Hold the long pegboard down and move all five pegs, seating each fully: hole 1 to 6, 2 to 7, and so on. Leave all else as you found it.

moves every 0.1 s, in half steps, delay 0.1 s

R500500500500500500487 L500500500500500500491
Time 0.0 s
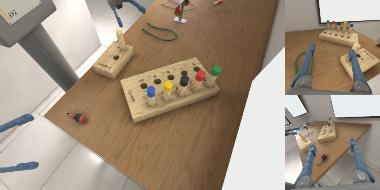C559 R414602273589524539537513408124e290611293 L480607421557528422418511444124e418563547

R512492505499500504500 L507498496496506499500
R531478515498500509464 L518496491489514499477
R557464529496500516500 L537494483481526498500
R580456540495500520474 L553494475477534499485
R597456550494500524500 L575498471480534503500
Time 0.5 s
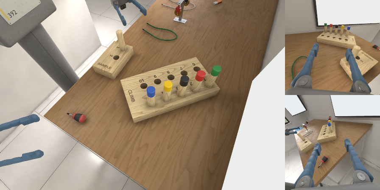C559 R422597278587531539536514408072e294605286 L484605417547519414412507454087e418571546

R606462554492500527472e582410414 L594500464485530506485
R608474554492500527500e594416423 L601496448492522508500e553620415
R605486548492502527500e610444444 L596494431502514510500e581566410
R602496547492502525477e625472463 L593494419511504510486e598518414
R605506550492502525500e641492480 L591492410516496508500e607482416
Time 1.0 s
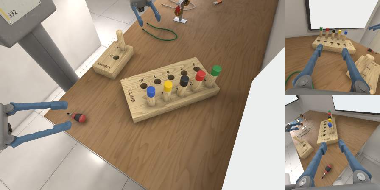C559 R444592289579549537534515407028e315591272 L504605407532517407405500468058e428594530

R610518555492502525472 L591492401518492508486e606468410
R613530557492502527500 L587490392516490506500e599472401
R611542557490502527500 L585490386511488503500e591482391
R606554554490502527500 L582490381507488502500
R599568552490502527500 L580490380504486501500
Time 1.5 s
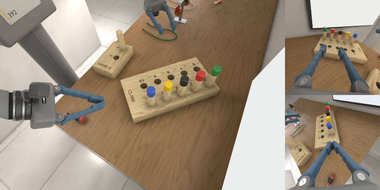C559 R466599300568565533530516406000e346590272 L522604384536527411407499462044e448591509

R591582550490502527500 L576490382505480503500
R581592546490502527500 L570492392507474502500
R567596539490502527500 L564494408511468503500
R553594532491502523500 L552496427514466505500
R539582523492502518500 L541496449514468505500
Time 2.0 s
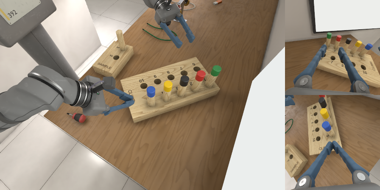C559 R482617309555579528526515405000e367590280 L537603363549533419415499448044e458591484

R524562515495500514500 L529496468509474504500
R512536507 L517496484507482502500
R505516503
hold
L500500500
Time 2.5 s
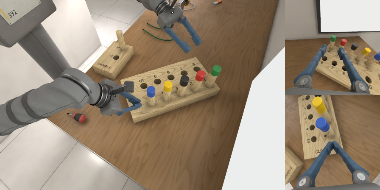C559 R485625310550583526525515404000e372591283 L540602359558538428422500438044e459591476

hold
L501502498
R500504500 L517512475
R498510500 L538524445
R498518499 L557538420
R498520499 L566546410
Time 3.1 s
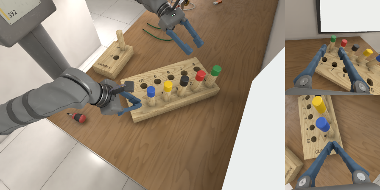C559 R485626311550583526525515404000e372591283 L543604355558538428422500438044e460591472

R498520500 L565546414
R498518500 L560544419
R498516500 L548534437
R500512500 L538526454
L524518473
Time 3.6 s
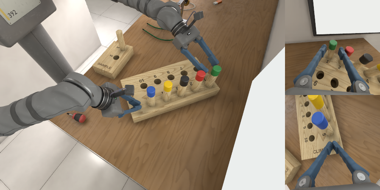C559 R485630311550583526525515404000e371593284 L556613337557538427421500438044e459584441

L513508486
hold
hold
hold
hold
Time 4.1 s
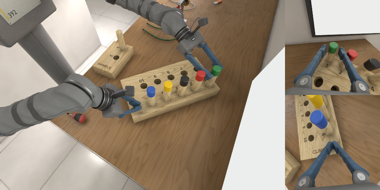C559 R485630311550583526525515404000e371593284 L559614335558538428422500438044e458583436

R500506500
R500510500
R500512500
hold
hold
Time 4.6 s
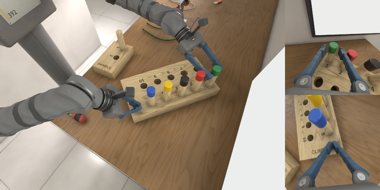C559 R485632311550583526525515404000e371594284 L559614335558538428422500437044e458583436

hold
L500500500500500500473
R500506500
R500510500
R500514500
R500518500 L502502500
R500520500
hold
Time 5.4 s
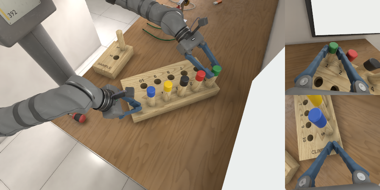C559 R485632311550582526525515404000e371594284 L559614335558538428422500438028e458583436

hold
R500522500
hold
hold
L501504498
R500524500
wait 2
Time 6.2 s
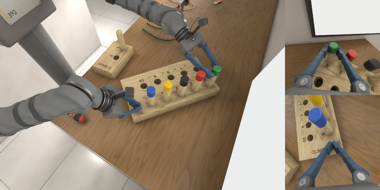C559 R485632311551582526525514404000e371594284 L559614335558538428422500437028e457583435

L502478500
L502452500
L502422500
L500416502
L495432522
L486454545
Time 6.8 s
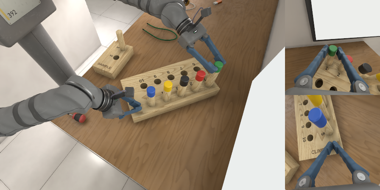C559 R485632311551582526525514404000e371594284 L559603335558538428422500437030e461578440

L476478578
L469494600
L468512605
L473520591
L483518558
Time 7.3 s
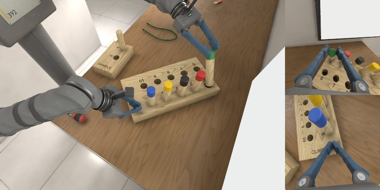C559 R485632311551582526525514404000e371594284 L554599349558537428422499437028e463582461

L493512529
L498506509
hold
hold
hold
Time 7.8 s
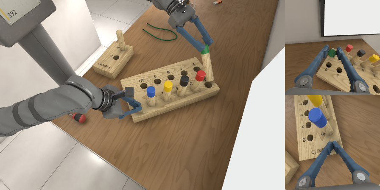C559 R485632311551582526525514404000e371594284 L551601357558538427422500438028e462584469

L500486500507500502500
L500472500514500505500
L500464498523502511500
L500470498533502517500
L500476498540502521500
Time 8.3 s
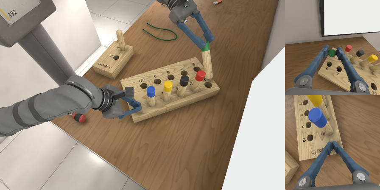C559 R485632311551582526525514404000e371594284 L551597357556545431422502438028e464579468

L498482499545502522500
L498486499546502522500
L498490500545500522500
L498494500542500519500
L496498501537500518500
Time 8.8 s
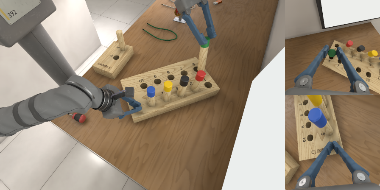C559 R485632311551582526525514404000e371594284 L551594357545574450420509441028e466557450

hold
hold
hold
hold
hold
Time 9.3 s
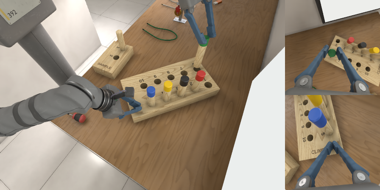C559 R485632311551582526525514404000e371594284 L550594357541581459419512442028e464552441

L506506492502500501500
L509510487
L507514486
L504516491500500502500
L503520497
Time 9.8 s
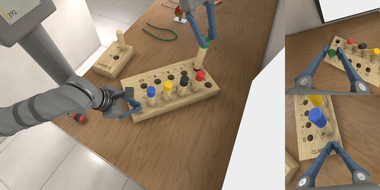C559 R485632311551582526525514404000e371594284 L551595356540582459419511442028e462552436

L501522498
L502518500
hold
hold
hold
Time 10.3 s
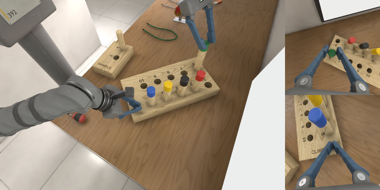C559 R485632311551582526525514404000e371594284 L552598355540582459419511442028e462553436

hold
L504504499
L508510498
L507522496
L507532496
L506540499
L504542499
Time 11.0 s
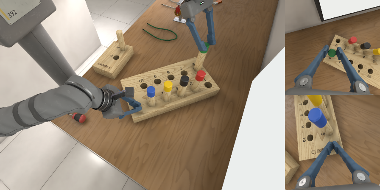C559 R485632311551582526525514404000e371594284 L552602355539582459419510442028e461555433

L504540499
L504534499
L504522499
L502514500501500498500
hold
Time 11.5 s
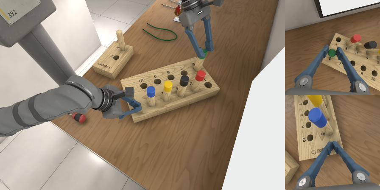C559 R485632311551582526525514404000e371594284 L552608355539582459419510442028e461558434

hold
hold
hold
L504500501502500500516
L504496501
hold
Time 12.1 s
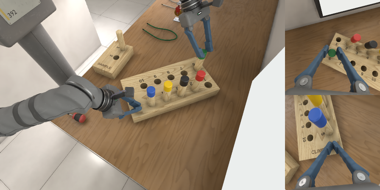C559 R485632311551582526525514404000e371594284 L552608355540582459419510442028e461558434

hold
hold
hold
hold
hold
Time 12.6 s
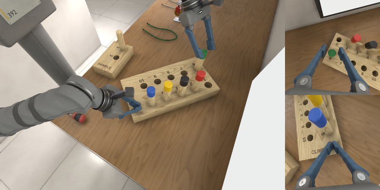C559 R485632311551582526525514404000e371594284 L553607355540582459419511442044e461558434

hold
L502474491491502498500
L501450477484504496500
L484446444473506492500
L463462410465508492500
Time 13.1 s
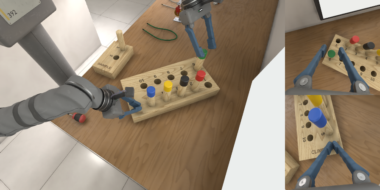C559 R485632311551582526525514404000e371594284 L553604354541580456419510443044e462557436

L445486386461510491500
L443506386461510491500
L459530409469508493500
L481552439
L498566466491502498500
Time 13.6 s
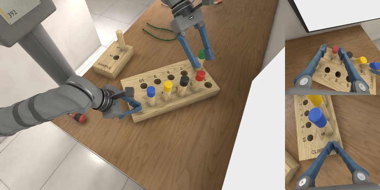C559 R485632311551582526525514404000e371594284 L543602333542564435415501447044e462568438

L505572480
L504564491
L503548495
L502530500
hold
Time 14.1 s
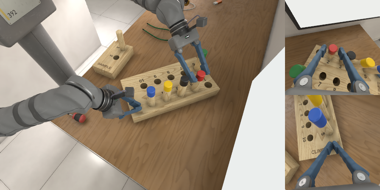C559 R485632311551582526525514404000e371594284 L544614330542562433415500447044e460573434

hold
hold
hold
L501502498500500500473
hold
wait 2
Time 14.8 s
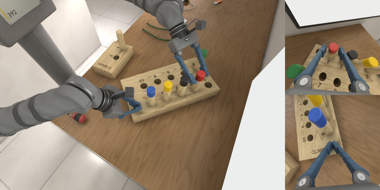C559 R485632311551582526525514404000e371594284 L544615329542562433415500447044e460574434

hold
L500502500
hold
hold
L502502500
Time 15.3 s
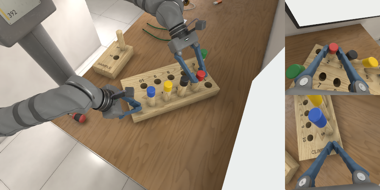C559 R485632311551582526525514404000e371594284 L544615330542562433415500447028e460574434

hold
hold
L502482500
L502462500
L501438498
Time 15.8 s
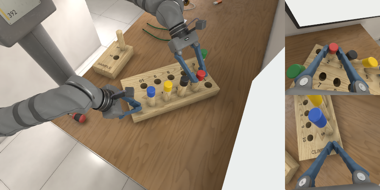C559 R485632311551582526525514404000e371594284 L544613330542562433415500447028e460573435

L501428498
L501428498
L500436502
L497454519
L490470542
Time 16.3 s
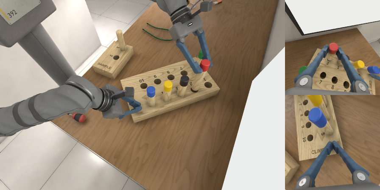C559 R485632311551582526525514404000e371594284 L543600330542562433415500447028e461566435

L477490574e525522609
L469506598
L466520605
L471528592
L480524561
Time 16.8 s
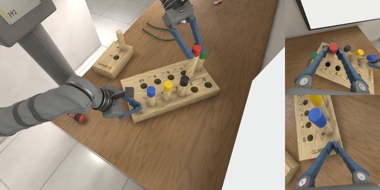C559 R485632311551582526525514404000e371594284 L538600348543561434416501446028e466571461

hold
hold
hold
hold
L502518500
L502534500
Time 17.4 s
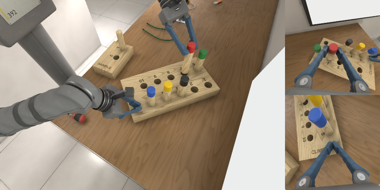C559 R485632311551582526525514404000e371594284 L536601352542562433415500447028e466572466

L501556498
L501566498
L502568500
L502560500
L500540500
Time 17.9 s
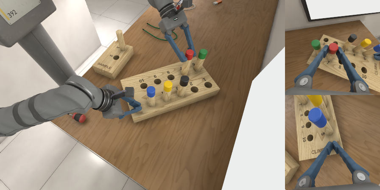C559 R485632311551582526525514404000e371594284 L536613352542562433415500447028e464579465

hold
hold
hold
L502506500500500502516
L502502500
hold
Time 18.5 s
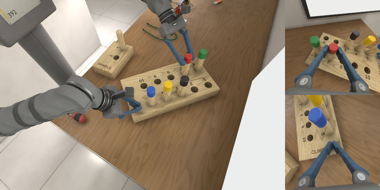C559 R485632311551582526525514404000e371594284 L536615352542561433415500447028e464580466

hold
hold
hold
hold
hold
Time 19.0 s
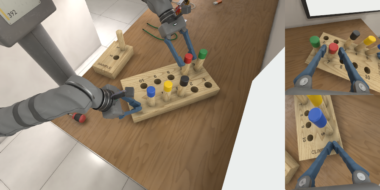C559 R485632311551582526525514404000e371594284 L536615352542561433415500447044e464580465

hold
hold
L505470495
L507438488
L508416473502500501500
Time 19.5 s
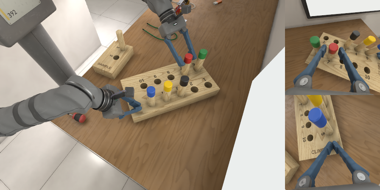C559 R485632311551582526525514404000e371594284 L537613351542561433415500447044e464577465

L504416458505502503500
L483434432512504507500
L462458411519506512500
L444486398526508514500
L442508399526508514500
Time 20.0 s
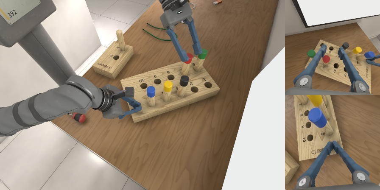C559 R485632311551582526525514404000e371594284 L534599339537568437414500449044e465565448

L461534417521506509500
L483554440512502505500
L500570465
L505574480
L505562488
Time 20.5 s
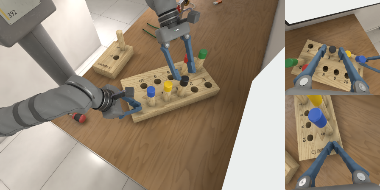C559 R485632311551582526525514404000e371594284 L528608326531577444412500452044e459564430

L505548495
L503528497
hold
hold
hold
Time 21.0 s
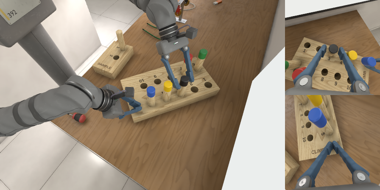C559 R485632311551582526525514404000e371594284 L528615325531576443412500452044e458567428

hold
L500502500500500500473
hold
hold
hold
hold
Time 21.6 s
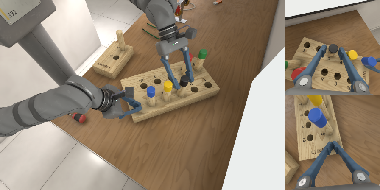C559 R485632311551582526525514404000e371594284 L528615325531576443412500452029e459567429

hold
hold
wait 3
L502482500
L502460500
L501438498
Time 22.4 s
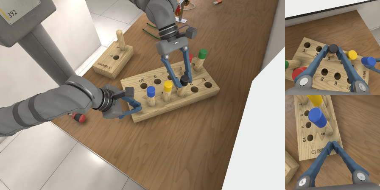C559 R485632311551582526525514404000e371594284 L528613325531576443412500452028e459566429

L501428498
L501428498
L500436502
L494454518
L489472540
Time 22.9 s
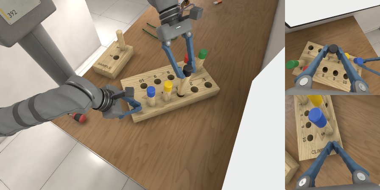C559 R485632311551582526525514404000e371594284 L528599325531576444412500452028e460558430

L479490575
L471506600
L466520605
L469528592
L478526561
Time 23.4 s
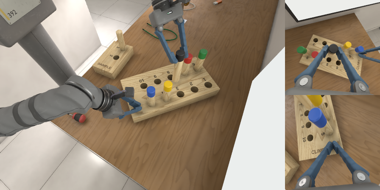C559 R485632311551582526525514404000e371594284 L522600343532576443413501451028e466561455

hold
hold
hold
hold
hold
L501516498
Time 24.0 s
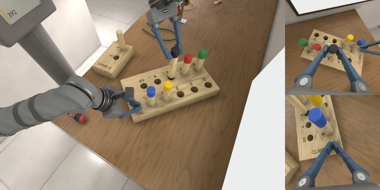C559 R485632311551582526525514404000e371594284 L521602347531576443412500452028e467563459

L500534498
L500554500
L500566500
L502566500
L502562500
